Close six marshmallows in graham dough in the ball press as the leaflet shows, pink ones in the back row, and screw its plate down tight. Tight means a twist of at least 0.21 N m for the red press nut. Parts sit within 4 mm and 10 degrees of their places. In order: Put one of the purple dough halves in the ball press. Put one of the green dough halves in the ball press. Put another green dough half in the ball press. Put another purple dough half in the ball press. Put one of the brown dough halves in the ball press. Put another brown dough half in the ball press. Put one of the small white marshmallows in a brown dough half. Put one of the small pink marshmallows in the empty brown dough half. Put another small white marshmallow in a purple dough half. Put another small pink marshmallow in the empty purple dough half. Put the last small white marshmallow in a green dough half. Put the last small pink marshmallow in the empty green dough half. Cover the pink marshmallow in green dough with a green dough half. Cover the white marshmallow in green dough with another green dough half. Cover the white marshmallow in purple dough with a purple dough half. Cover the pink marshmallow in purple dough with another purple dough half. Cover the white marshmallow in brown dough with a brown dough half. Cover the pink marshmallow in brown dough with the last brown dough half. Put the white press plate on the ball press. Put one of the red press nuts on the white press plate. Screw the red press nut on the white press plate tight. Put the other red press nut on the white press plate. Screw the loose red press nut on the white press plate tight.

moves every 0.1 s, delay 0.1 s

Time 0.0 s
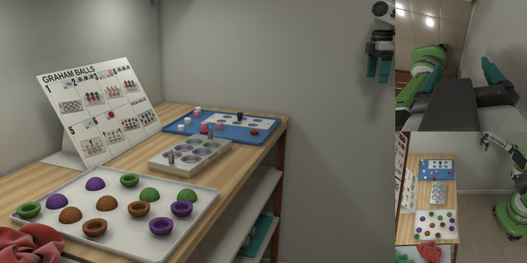C519 R654567568500600500507500600094e700541503

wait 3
Re500498499
Re501496498
R500501500e501495497
Re501496497
Re501494497
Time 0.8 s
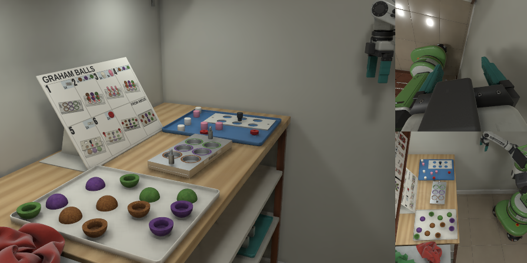C519 R654567569500600500507500600094e700540503

Re501494497
Re500493497
Re500493496
Re500492496
Re500492496
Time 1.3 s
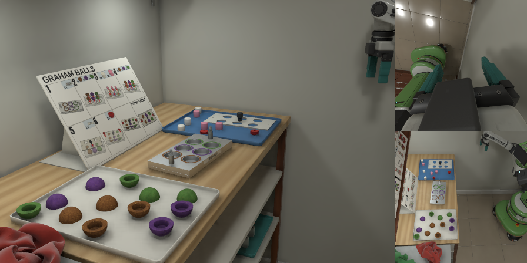C519 R654567569500600500507500600094e700536501

Re500491496
Re500491496
Re499491496
Re499490496
Re499489496
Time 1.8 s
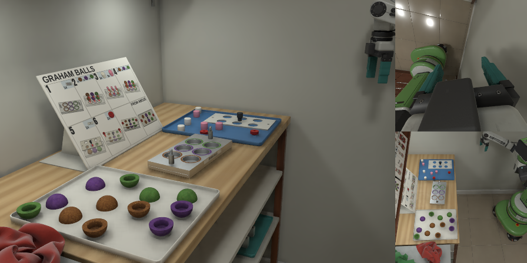C519 R654567569500600500507500600094e699531499

Re499489496
Re499491496
R500499500e499493497
Re500495498
Re500496499
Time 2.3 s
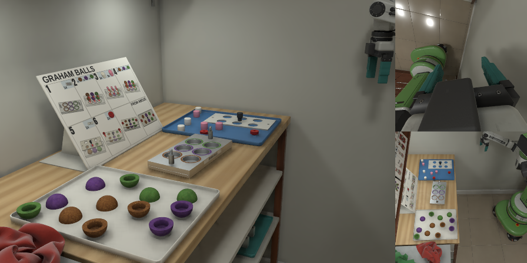C519 R654567569500600500507500600094e699526497

hold
hold
hold
hold
R493500500e500493503
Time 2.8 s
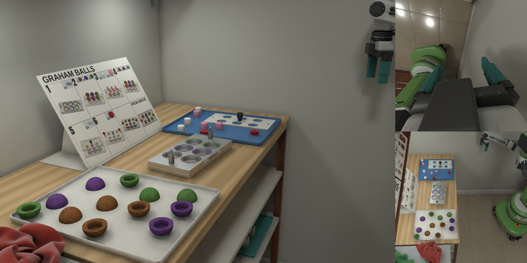C519 R654567569500600500507500600094e699525497

R483501501e498485508
R469503502e492480514
R458505504e482485518
R449507504e471494520
R444507503e464502519
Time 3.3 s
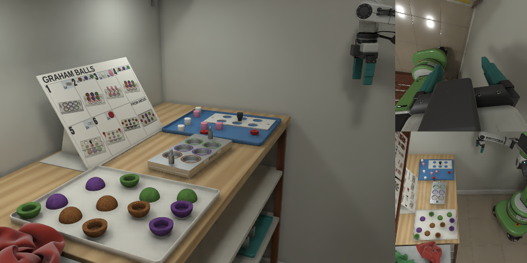C519 R640569570500600500507500600094e695519503

R443507502e461503518
R443507502e460501517
R443506500e459500515
R443506498e458500513
R443506497e456501510
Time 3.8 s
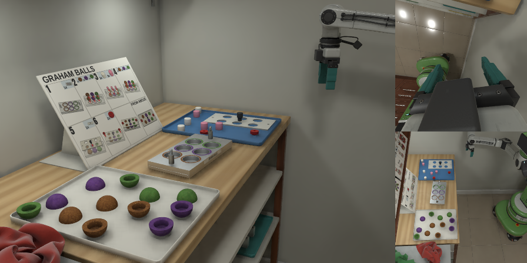C519 R609572571500600500507500600094e674519512

R443507496e455500508
R443507494e455498506
R444506492e454498504
R444506490e454498501
R444506488e453497499
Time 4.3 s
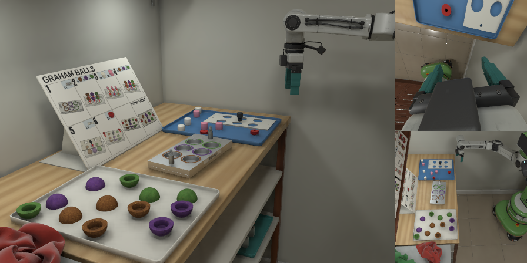C519 R579576569500600500507500600094e650519517

R448505488
R454505488
R466504490
R477502493
R489501497
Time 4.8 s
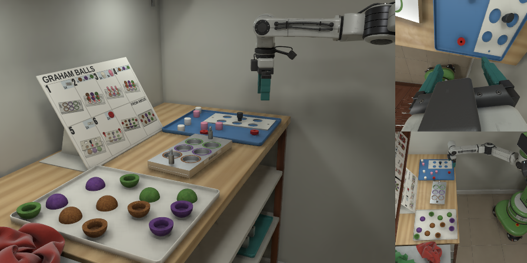C519 R556579563500600500507500600094e627518515

hold
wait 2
R500499500
R496498499
R490496497501499501500
R482494495502498502500
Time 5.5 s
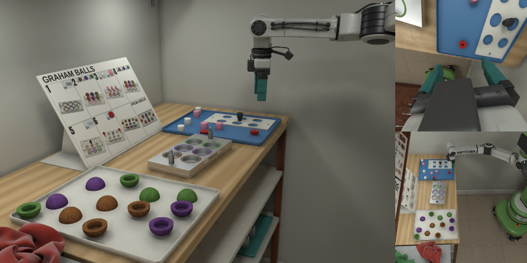C519 R553579563500600500507500600094e624517514

R475491493503498503500e484503495
R468489490503498504500e480507491
R462488486504497504500e476506489
R457486483504497505500e473505487
R453485479504497505500e470505484
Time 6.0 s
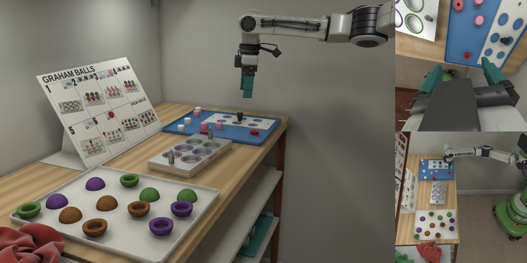C519 R539574559494600505503495600094e615519511

R452485476504497506500e468508481
R450484472504497506500e467508478
R451486467504498506500e466509475
R451487463504498505500e465509470
R454487461503498505500e465508468
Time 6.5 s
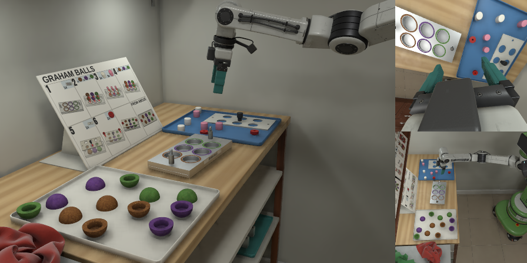C519 R513567545484598511499489599094e598522501

R457488459502499505500e466508465
R461490457501500504500e468507463
R466494454500500503500e469508460
R471498453499501502500e472508458
R476503451499501500500e475507457
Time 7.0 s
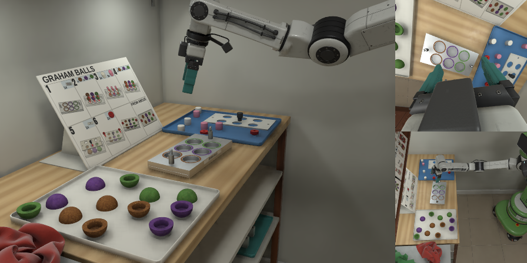C519 R490561523476596513498486599094e580526482

R481508450499501498500e479507455
R486512449498501497500e482507455
R492513451498501496500e485507457
R495512454498501496500e488505460
R498512457497500495500e491502463
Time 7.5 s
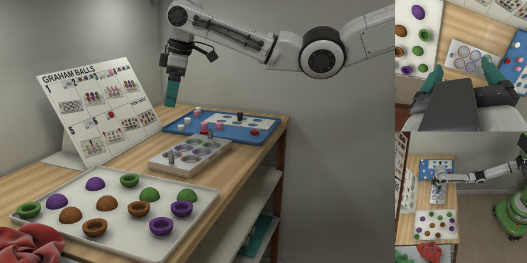C519 R481566497480597511500489599094e568530459

R501510460497500495500e491501466
R504511462497500495500e493502468
R505512463497500494500e495500470
R506512466497499494500e496499473
R507512469497499494500e498500476
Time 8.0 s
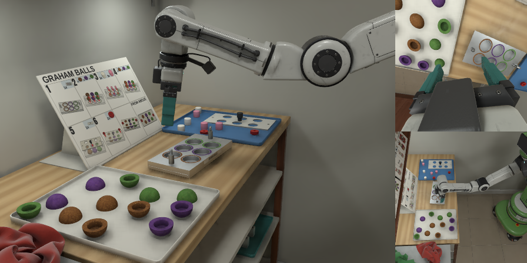C519 R481572476489599505499495600094e564531441

R508512472498499495500e499502479
R508510476498499495500e500501482
R507508480499499496500e500501485
R506507485499500497500e499500488
R504505489499500497500
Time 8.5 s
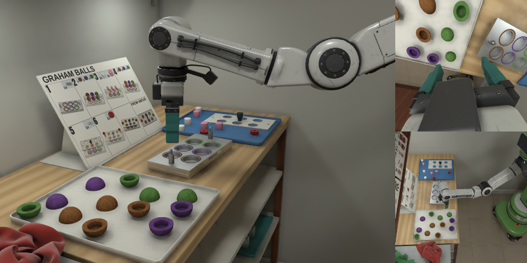C519 R485578462498600501497499600094e563532431

R502502494
R501500498
hold
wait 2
R501499500
R501499499 B501500499
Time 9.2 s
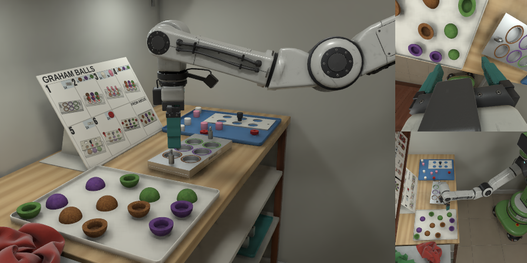C519 R486580459500600500497500600094e563531429

R502500498 B502500499
R502500498 B502500499
R503500497500499500500 B503500499
R504500497 B503500498
R504500496 B504500498
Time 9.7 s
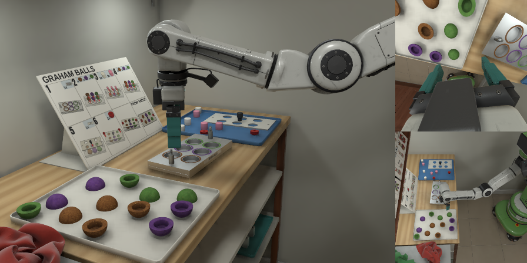C519 R486579459500600500497500600094e563533428

R505499496 B505500498
R504500494 B505499497
R506500494500499500500 B506499497
R506499494 B506500497
R506500493500499500500 B507500497
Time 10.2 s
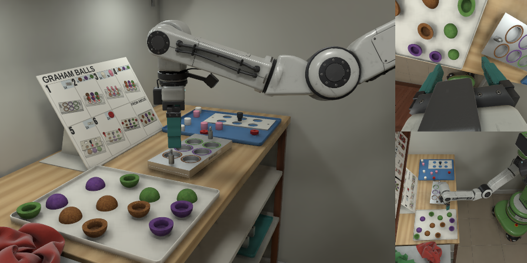C519 R486579459500600500497500600094e562536428

R508500492 B508500497
R507500492500499500500 B508500496
R508499491 B509499495
R509499491500499500500 B509499495
R509500491 B509500495
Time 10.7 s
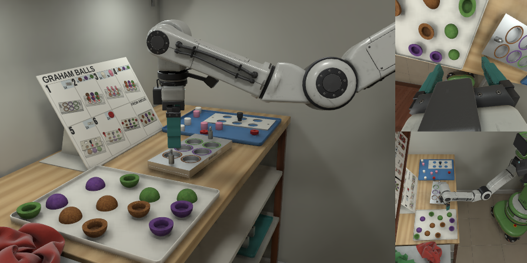C519 R486579459500600500497500600094e561541427

R510499490500499499500 B510500495
R510500490 B511499495
R510500489500499500500 B512499495
R511500488500498500500e507507485 B512500494
R512500488e506505481 B512500494
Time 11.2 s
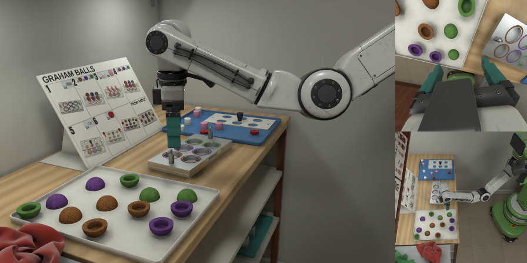C519 R486579459500600500497500600094e559546427

R512499488500499500500e506503480 B512499494
R512499487500499500500e506502478 B513499493
R513500487500498500500e506500476 B513500493
R513501486e506500477 B514500494
R514499486500499500500e507501478 B514499493
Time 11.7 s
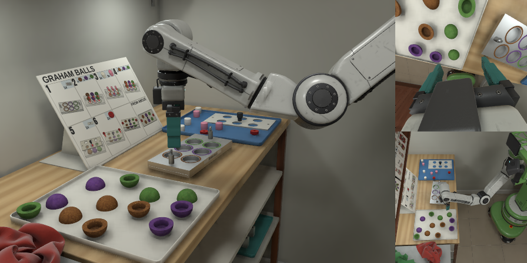C519 R486580459499600500497500600094e555548421

R513500486500499499500e507501479 B514499493
R515499486500498499500e507501479 B515499493
R514499484e509500479 B515499492
R515500486500498500500e510501480 B516500492
R515500485e510501480 B516500493
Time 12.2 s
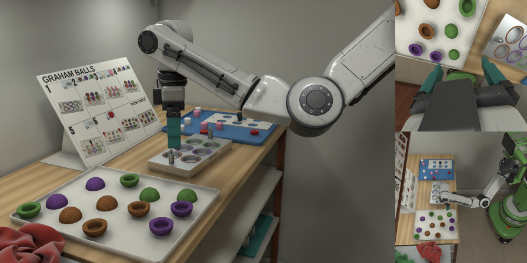C519 R486579459500600500497500600094e551548415

R514501484500498499500e510501480 B516499492
R515499484e510500480 B516499492
R515499484500498500500e511501481 B516499492
R516499483e512501481 B516499492
R516500485500498499500e512501482 B517499492
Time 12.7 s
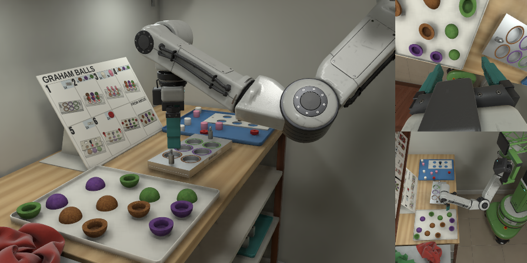C519 R485579458499600500496500600094e548549411

R516500484e512500482 B517499492
R516500484500498500500e513500482 B517500492
R517499483500498500500e514500482 B517499491
R516500483e514500483 B517499491
R516500484500499499500e514500483 B517499492
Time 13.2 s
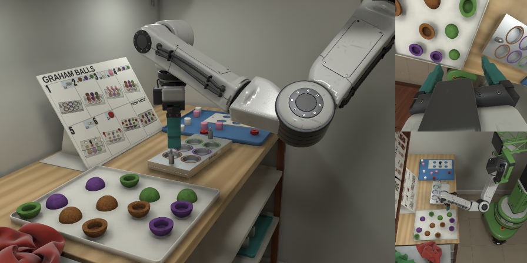C519 R486579458499600500496500600094e545550408

R516499482500498500500e515500484 B517499492
R516499483500498500500e516501484 B517500491
R516500484500498499500e516501485 B517499491
R516500483500498499500e515500485 B518499492
R516499484500498500500e516500485 B518499492
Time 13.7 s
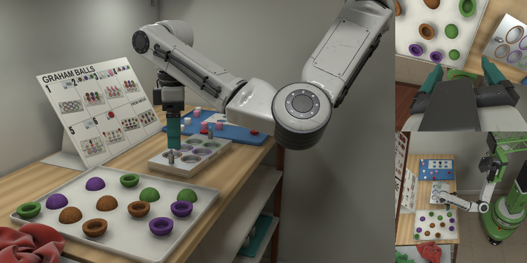C519 R486580458500600500497500600094e543550406

R516500483500498500500e517500485 B517499491
R517499484e517500486 B516500491
R516500483500498499500e517500487 B517499492
R515500483e518500488 B517499492
R515500485500498500500e518500488 B516499492
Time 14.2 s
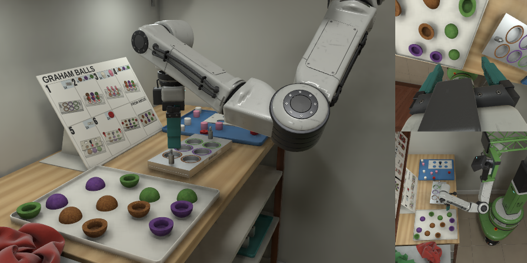C519 R486579458500600500497500600094e542550405

R516499484e518500488 B516499492
R515500485500498500500e518500489 B516500492
R515500485 B516500492
R515499484500498499500 B516499492
R515499485 B515499493
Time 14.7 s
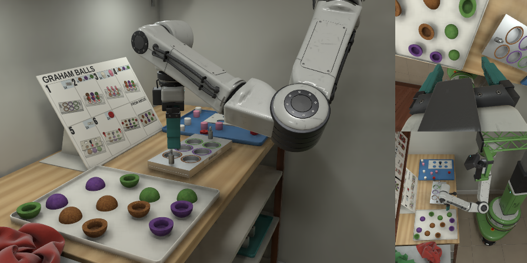C519 R485580458499600500497500600094e542551405

R514500486499499500500e517499490 B515499493
R514500485500498500500e518498490 B515499492
R513500487 B514500493
R513499486500499500500 B514500493
R513499486500499500500 B514499493
